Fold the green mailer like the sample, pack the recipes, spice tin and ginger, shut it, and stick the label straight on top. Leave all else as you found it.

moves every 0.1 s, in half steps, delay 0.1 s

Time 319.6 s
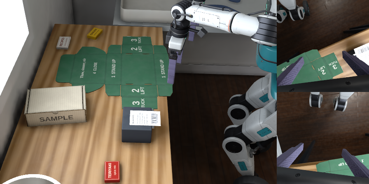C541 R573723615500600500471500404128e616657677 L542712523500600500471500404128e601635478

hold
B504500504
B515500516
B530501531
L496504499 B544502544
R496502499 L497504497 B553502553
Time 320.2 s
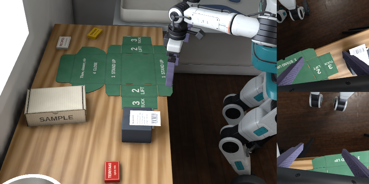C541 R563723610500600500477500403128e605657676 L538712517500600500477500403128e600635476

R499502498 B557503558
L501500498 B557503558
R501500498 B553503554
B545502547
B534501535
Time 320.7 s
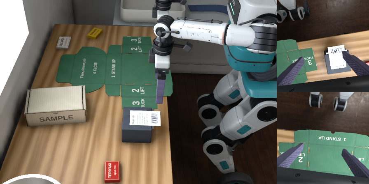C541 R530723591500600500498500400128e557657663 L525712494500600500498500400128e595635467

R502498501 L501498502 B520501521
R501498502
hold
hold
hold
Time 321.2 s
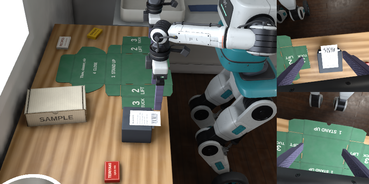C541 R523723585500600500503500400128e542657657 L523712488500600500504500400128e593635464

hold
hold
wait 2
L501498498
L502494492501498502500
L503490484503496503500
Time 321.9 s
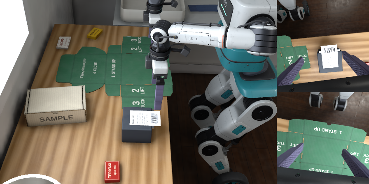C541 R522723585500600500503500400128e542657657 L523712488500600500504500400128e593635464

L504488478503494503500
L507486475505492504500
L509482469507490506500
L512480466508490507500
L514480465510488507500e541516481
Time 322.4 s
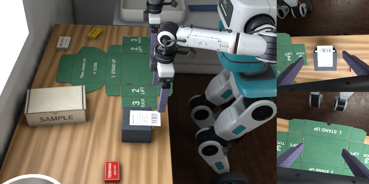C541 R522723585500600500503500400128e542657657 L525708481495600505511505401128e600638460

L515480463510488507500
L517482463512488508500
L520486466516488509500
L520490473520490510500e545550475
L519494478522492511500e539552480
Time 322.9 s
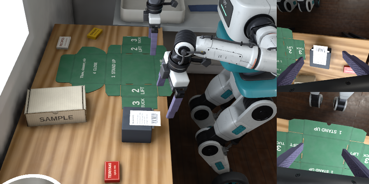C541 R522723585500600500503500400128e542657657 L530703471485597518521520404128e612647453

L517498486522494509500
L512504495524496509500
L507506506526500510500
L501508519528504510500
L493506531530508513500e490582499
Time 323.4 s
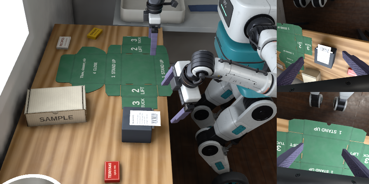C541 R522723585500600500503500400128e542657657 L533703470475588539520545413128e620666449

L485504546530512513500e476590505
L476498562530518513500e459586513
L473494571529522515500e446580520
L468486582527524514500e434572527
L463482591523528513500e422560533
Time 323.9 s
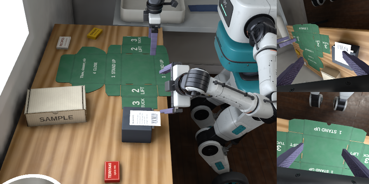C541 R522723585500600500503500400128e542657657 L527703486473570566500569428128e612689451

L458480600519528512500e411546541
L455482606515528506500e407532546
L452492607507524498500e404514549
L448506606498518491500e408498550
L447520597491512487500e417484549
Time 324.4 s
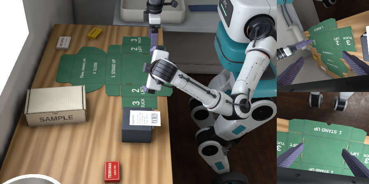C541 R522723585500600500503500400128e542657657 L515700514490560580481577440128e588700463

L450530585486508485500e429476544
L456538573480502484500e438472540
L459540561475498485500e445468540
L462538551472498488500e451462538
L465534542469496491500e456460537
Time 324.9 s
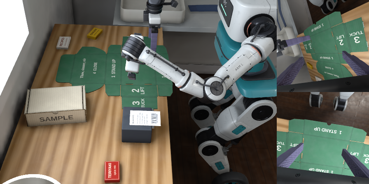C541 R522723585500600500503500400128e542657657 L502708535504573568488568427128e567693476

L466530532468496495500e460458536
L466526523468494497500e464458537
L469520514469494499500e472458533
L471514506468494501500e477454531
L471510500470492504500e480454527
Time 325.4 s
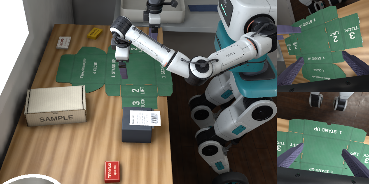C541 R522723585500600500503500400128e542657657 L493716542506590543494543410128e556681486

L470506495471492506500e481462528
L472502490473492507500e485466525
Re500500500 L475498486476494505500e489466522
L479494486479494507500e490472520
L481494486482494505500e496474515
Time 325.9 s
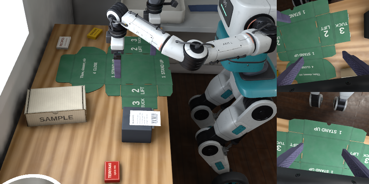C541 R522723585500600500503500400128e542657657 L486716540499598518499518402128e552670494

L482494489486494504500
L486492490488496505500
L492496493491498504500
L495496496
hold
